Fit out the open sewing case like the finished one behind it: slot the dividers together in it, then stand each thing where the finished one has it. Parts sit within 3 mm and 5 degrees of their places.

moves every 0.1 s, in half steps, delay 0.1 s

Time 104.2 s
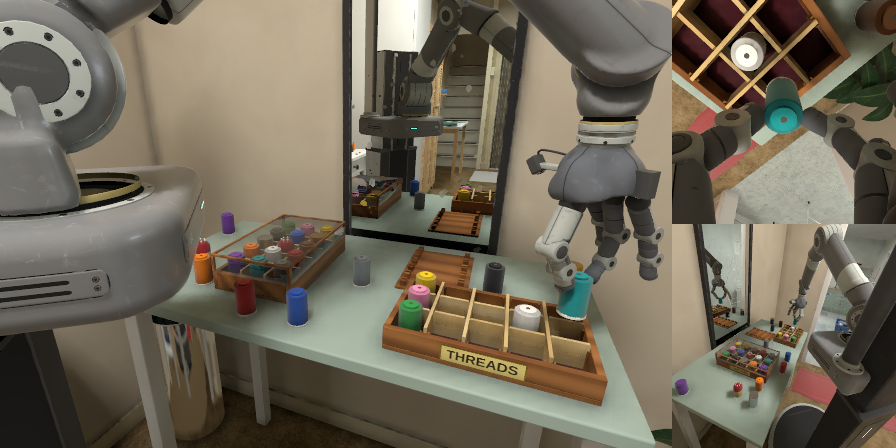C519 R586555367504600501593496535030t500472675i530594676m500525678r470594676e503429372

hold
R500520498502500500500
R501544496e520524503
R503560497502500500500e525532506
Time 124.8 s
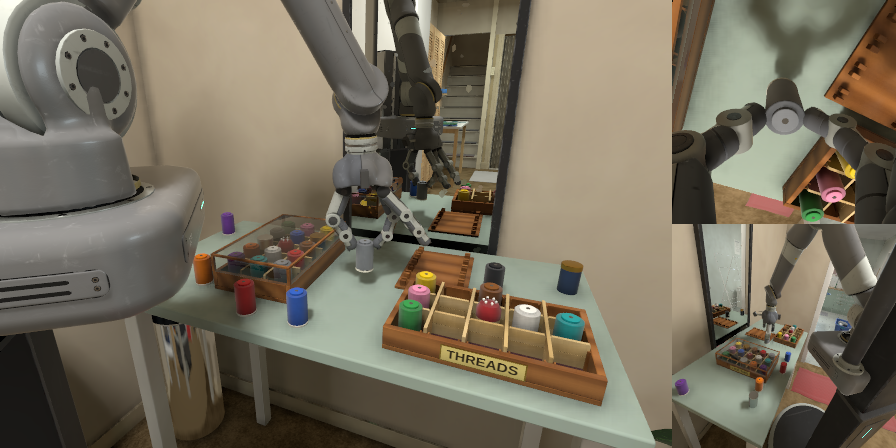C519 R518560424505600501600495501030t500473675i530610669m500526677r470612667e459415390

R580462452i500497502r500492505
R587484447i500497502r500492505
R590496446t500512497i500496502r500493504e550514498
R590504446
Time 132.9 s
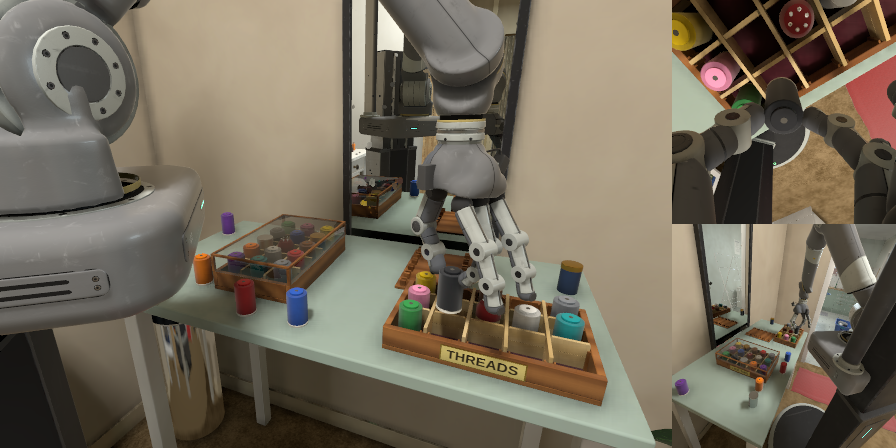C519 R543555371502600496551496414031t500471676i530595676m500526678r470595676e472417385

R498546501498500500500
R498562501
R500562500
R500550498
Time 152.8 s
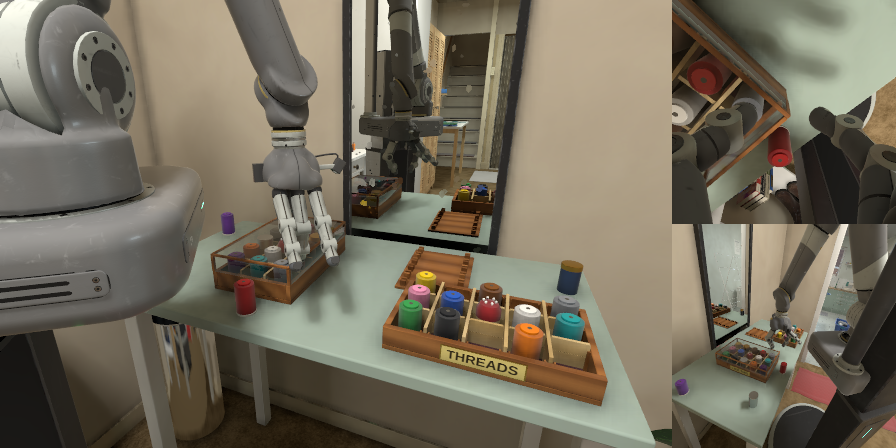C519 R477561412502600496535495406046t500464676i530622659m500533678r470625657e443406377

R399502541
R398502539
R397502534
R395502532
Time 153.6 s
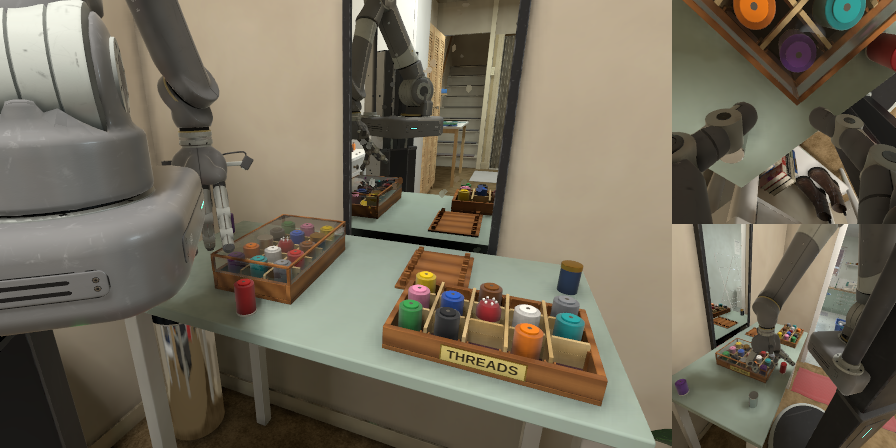C519 R431562428502600496535495406046t500464676i530622659m500533678r470625657e421409380

R408502529e483512512
R429500520e485510509
R453500513e492506508
R480500507e501504506
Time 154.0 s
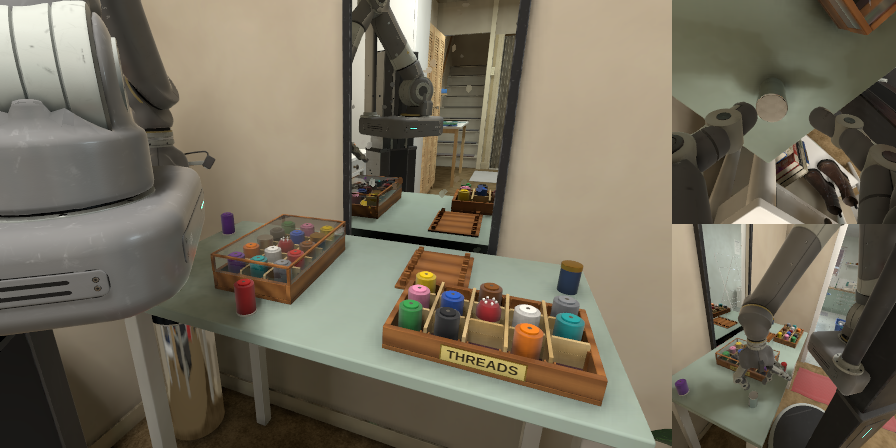C519 R413563433502600496535495406046t500464676i530622659m500533678r470625657e417411382

hold
hold
hold
R500524498
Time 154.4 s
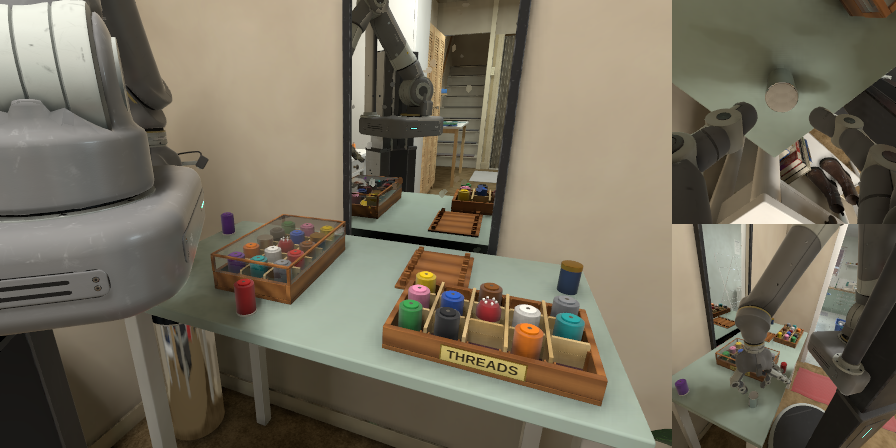C519 R412563434502600496535496406046t500464676i530622659m500533678r470625657e418411382

R499550498
R498552500
R500538500t500504500i500503497m500495499
R502522499m500494499
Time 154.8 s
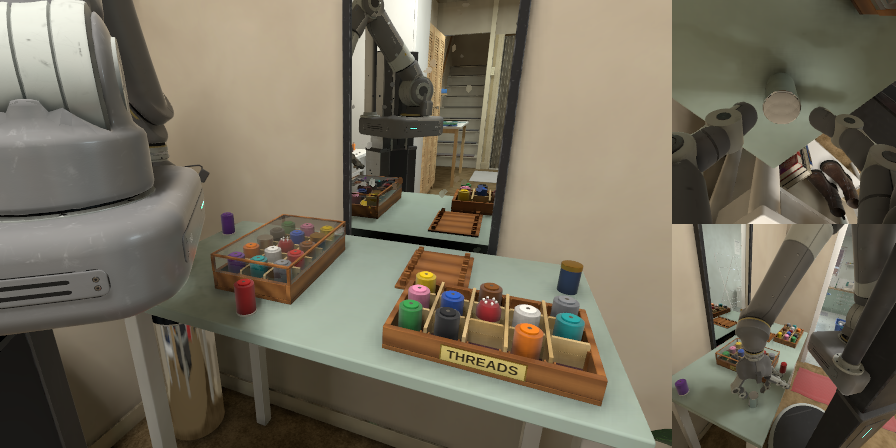C519 R412572434502600496535496406046t500464676i530622659m500533678r470625657e415417389

R500510500t500505500m500495500
Rt500504500i500503497m500496500
Rt500504500m500496500
Rt500504500m500497500
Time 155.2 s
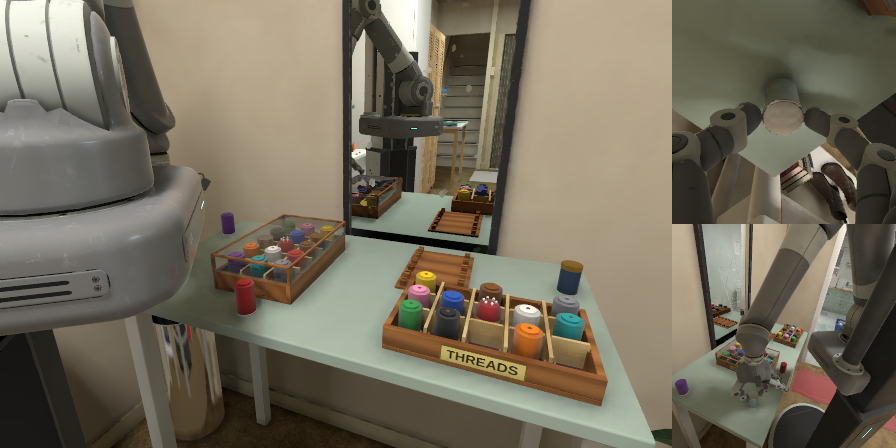C519 R412574434501600496535496406034t500469676i530621660m500527678r470625657e415417390

Rt500503499i500503497m500494498r500499501
R500494498t500511497i500500499m500482494r500495504
R500468498t500519494i500496503m500470488r500493506
R502436499t500518494i500494505m500472489r500493506
R513412497t500519494i500494504r500492506
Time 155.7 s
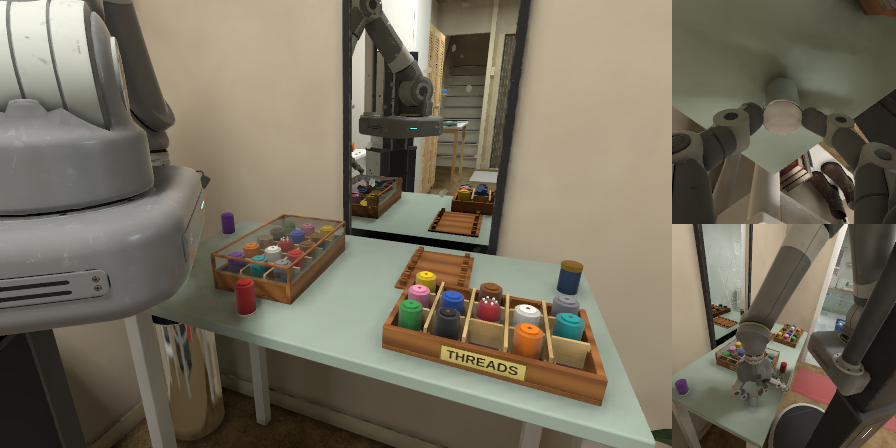C519 R412569433501600496535496406030t500471676i530615665m500524677r470620661e417413385

R529406491t500517494i500496503m500476491r500492506
R558426481t500516495i500496503m500478492r500492506
R582454475t500514496i500494504m500479493r500492505
R600478471i500497502m500480493r500492505
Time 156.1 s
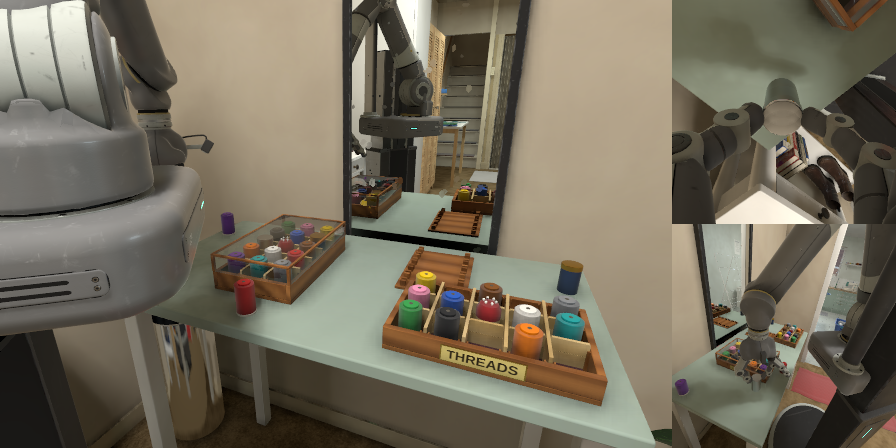C519 R421552431501600497535497406030t500471676i530610669m500524677r470611668e426404371

R603494468t500513496m500481493r500492505
R605500468i500499500r500492504
R605500468t500512496m500482494
R603500468i500498501r500496502
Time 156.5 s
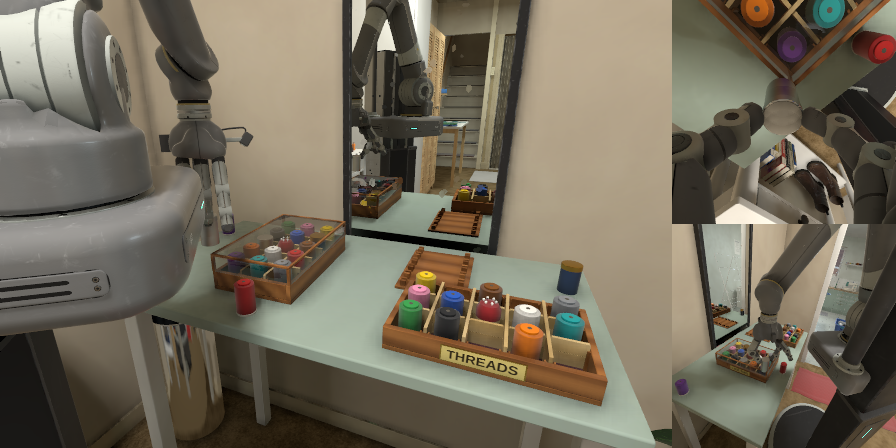C519 R444550424501600496535496406030t500471676i530606671m500525678r470601673e435402367

R603502466i500495503r500495502
R602502463i500494503r500495502
R602500461
R601500457
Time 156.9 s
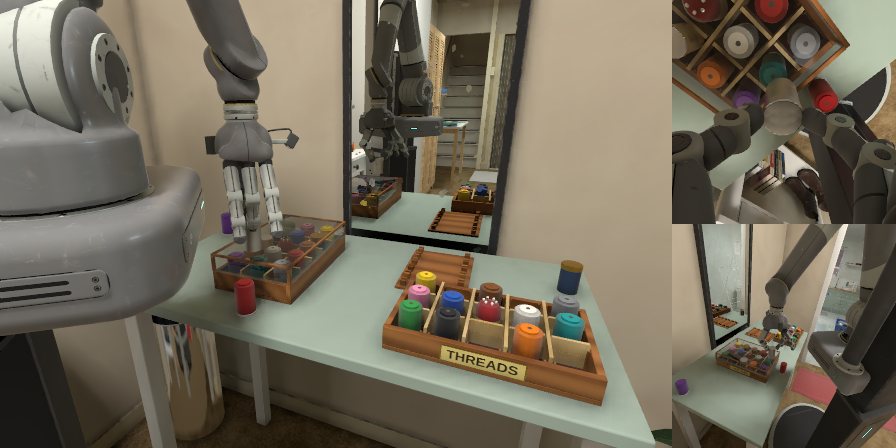C519 R466550416501600496535496406030t500471676i530601674m500525678r470596676e442401366

R600500455i500497501m500483494
R598500454i500496501
R596500452
R595500449i500497501
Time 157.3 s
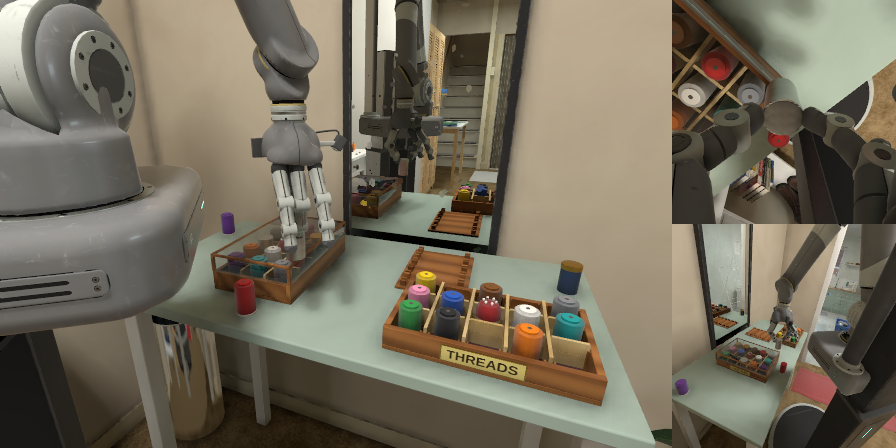C519 R488550406501600497535497406030t500471675i530596675m500525678r470595676e450401365

R593500447
R594500445
R592500442
R592500442
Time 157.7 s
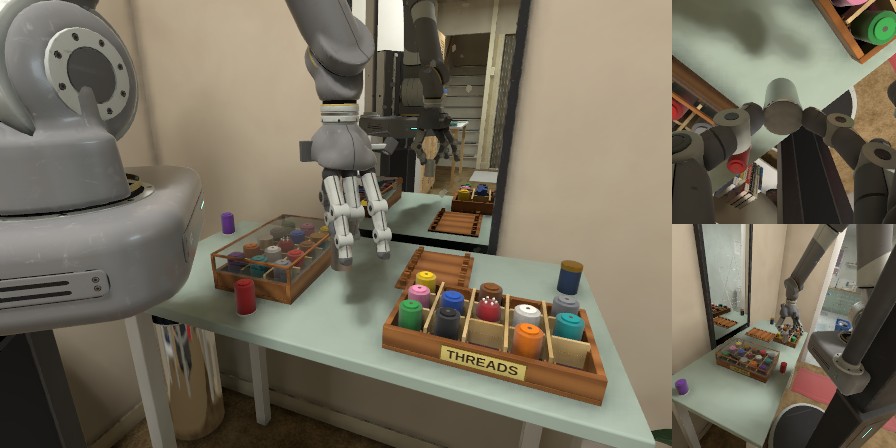C519 R509551394501600496535496406030t500471675i530595676m500525678r470595676e459403365

R592500444
R592500444
R592500442
R592500442
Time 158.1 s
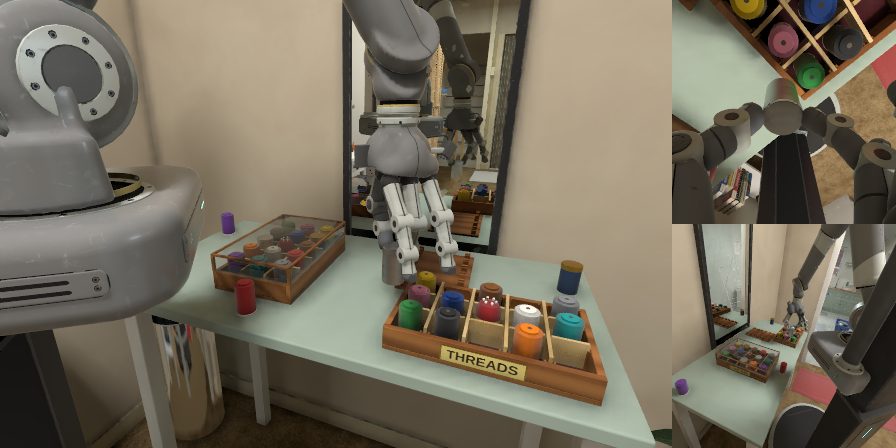C519 R530551381501600496535496406030t500471675i530594676m500525678r470595676e470406366

R592500442
R588502445
R582504450
R558516465
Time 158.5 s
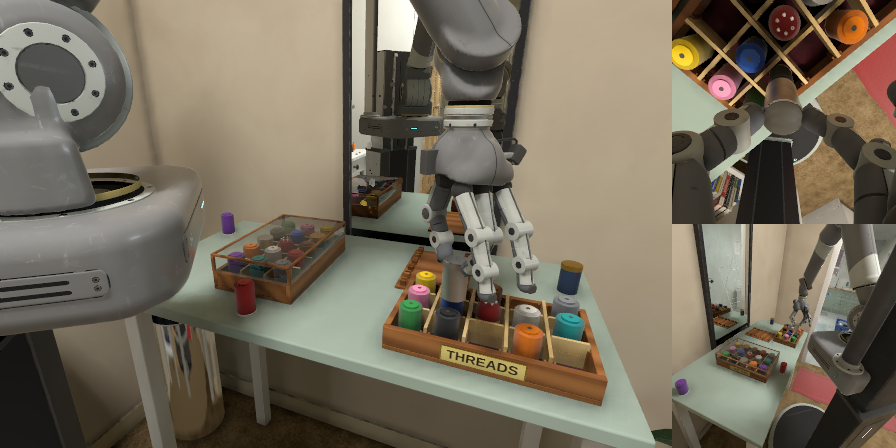C519 R550551369501600496535496406030t500471675i530594676m500525678r470595676e483411365

R531526481
R510518494
R500504498
hold
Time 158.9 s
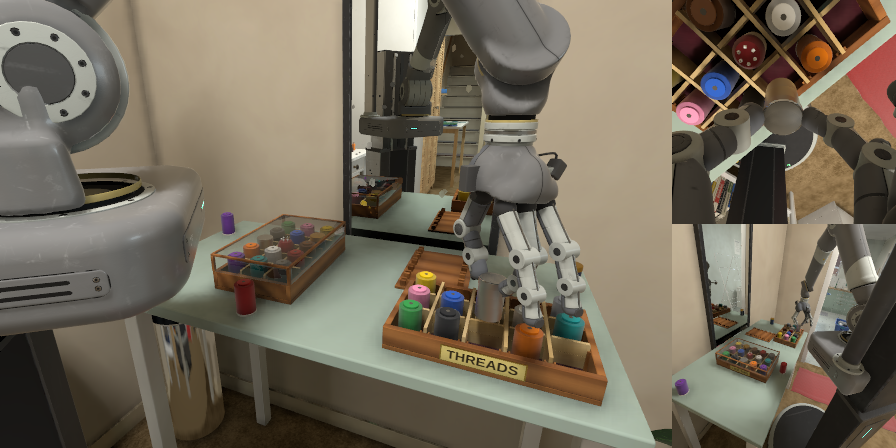C519 R556555365501600496535496406030t500471675i530594676m500525678r470595676e487414365

hold
R500522500500500498500
R498546500
R498562501
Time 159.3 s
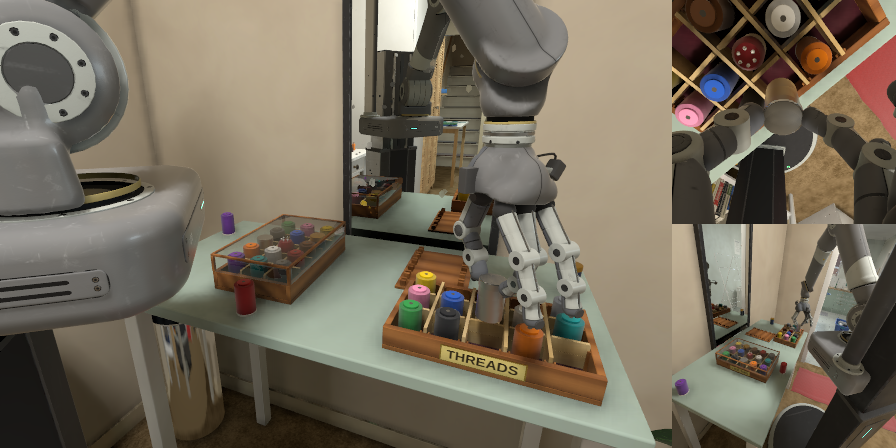C519 R556558365502600496535496406030t500471675i530594676m500525678r470595676e490416366

R500562502
R500550500
R500534500t500509498m500487496
R500518498t500503499m500495499
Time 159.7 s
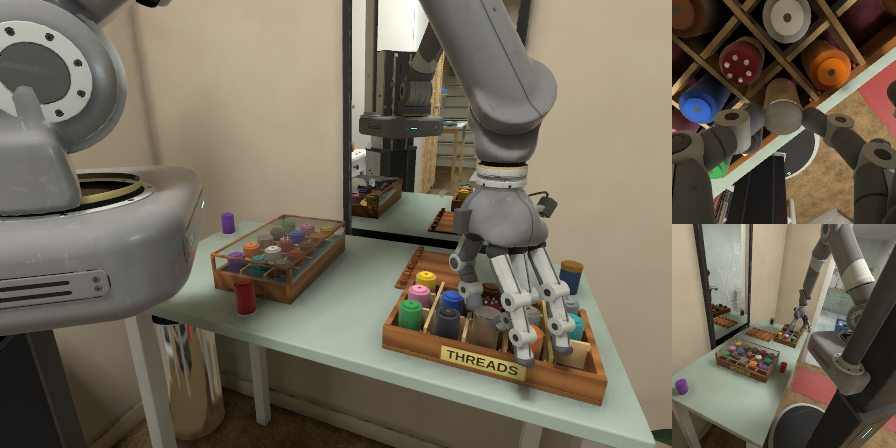C519 R556571365502600496535496406030t500471675i530594676m500525678r470595676e497422369

R500508500t500499500m500501500
Rt500498500m500502500
Rt500497500m500503500
Rt500496500m500504500
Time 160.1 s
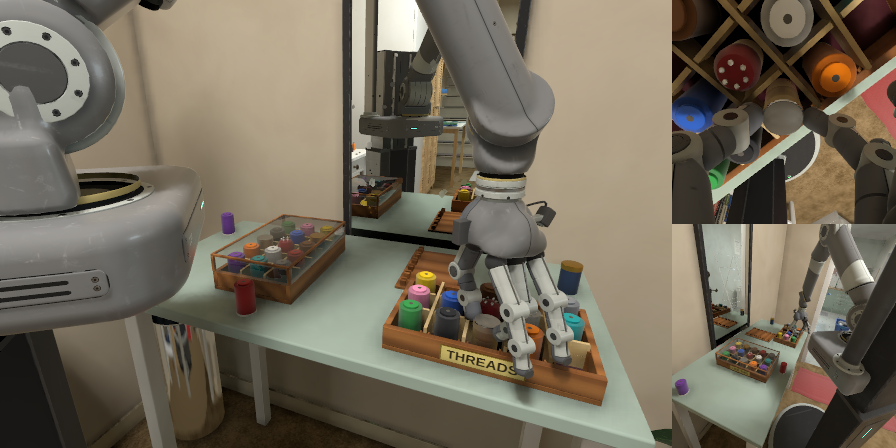C519 R556572365502600496535496406035t500469676i530594676m500528678r470595676e497422369

Rt500494500i500514493m500507500r500514493
Rt500496500i500517491m500505500r500517491
Ri500521488r500517490
R498484500i500518488r500516489
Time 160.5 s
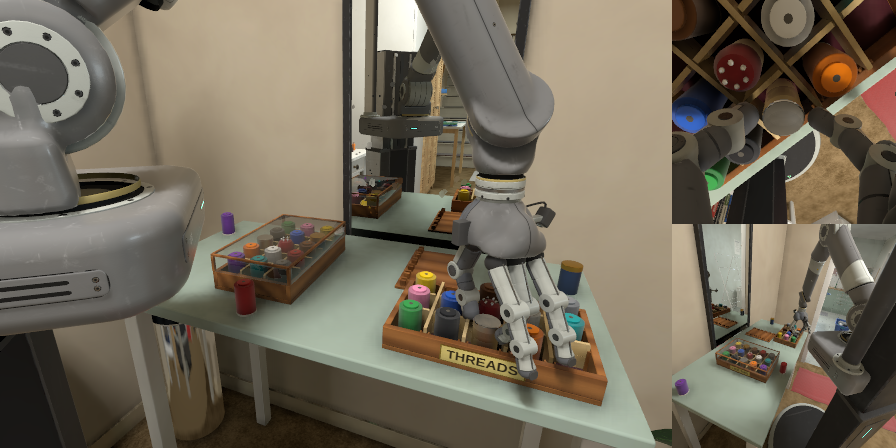C519 R556572365502600496535496406045t500464676i530607670m500533678r470607670e497423369

R494454501i500513490r500514490
R475436508500498500500t500501500i500508493r500511491
R443444521497494503500r500506495
R416464533497490505500
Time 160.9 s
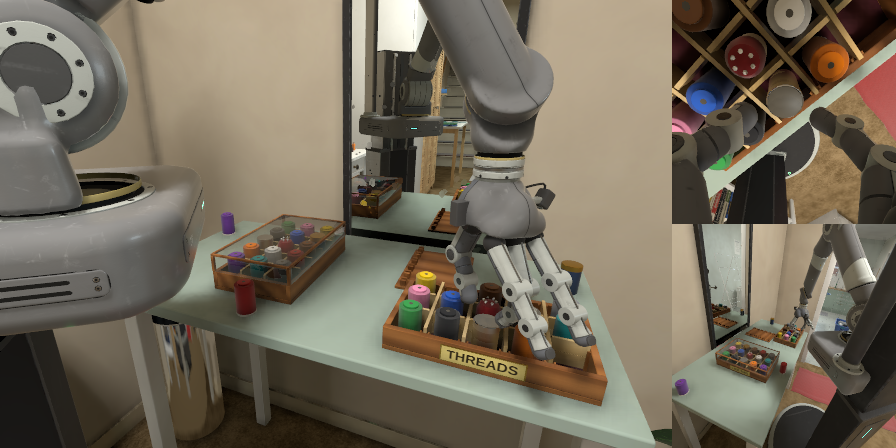C519 R552562366502600497536496407046t500464676i530622659m500533678r470622659e487415367

R403486536497490505500i500502499
R398500537496490507500
R398506539498490508500
R398506539498490508500
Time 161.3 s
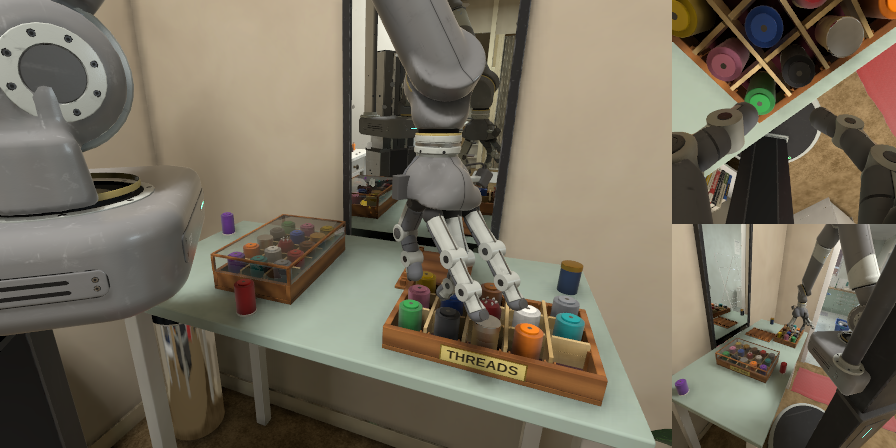C519 R530560375499600494543495410045t500465676i530625657m500533678r470625657e475409369

R396504538496488507500
R396504538496488507500
R396506538496490507500
R396506538496490507500
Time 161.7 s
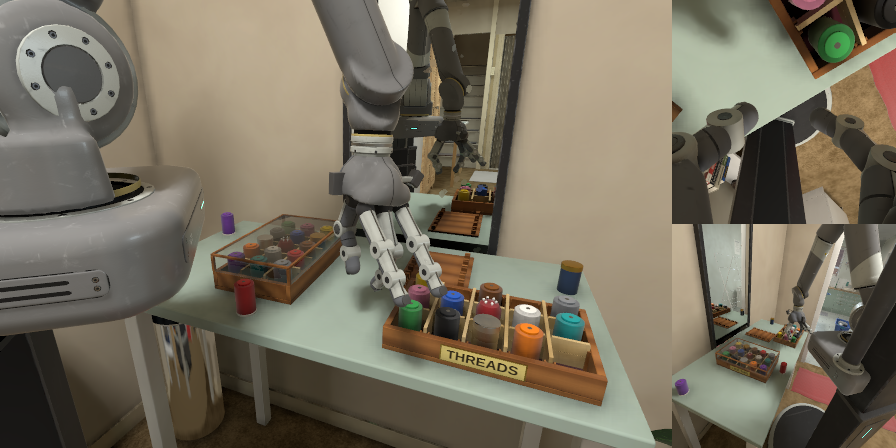C519 R507561383495599491551495414045t500465676i530625657m500533678r470624657e464406371

R398504539499490506500
R398504539499488506500
R398504537496488507500
R398504537496490507500
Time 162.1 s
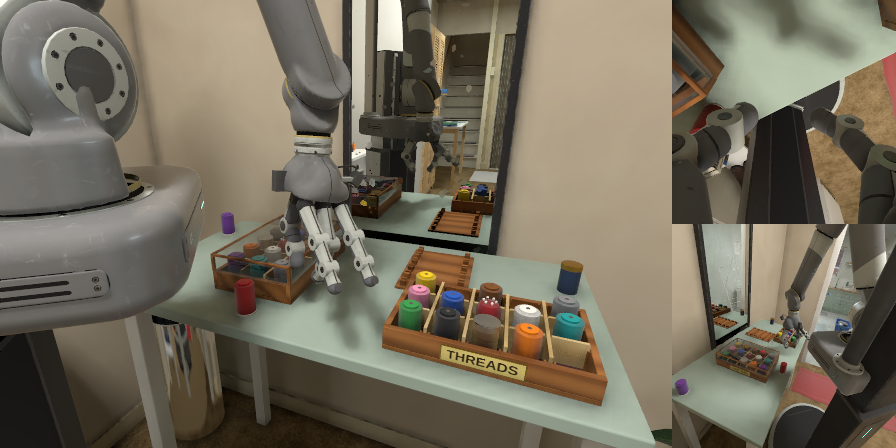C519 R484562391492599488558495419045t500465676i530625657m500533678r470624657e455405373

R400504537497490505500
R412502532499492506500
R434502525499494506500
R461502515499496504500
